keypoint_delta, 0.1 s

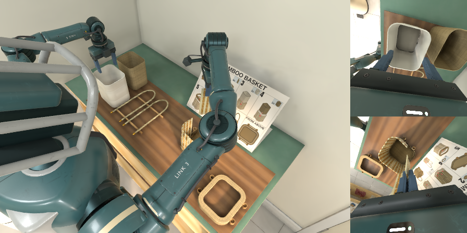R 123 582 585, 0 100 -1, -8 1 100, 3. L -338 679 864, 0 100 -1, 72 1 70, 78. Base. Camera 901, 0 78 63, 100 0 0

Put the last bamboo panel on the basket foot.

R483501516505500504494500493 B500500500
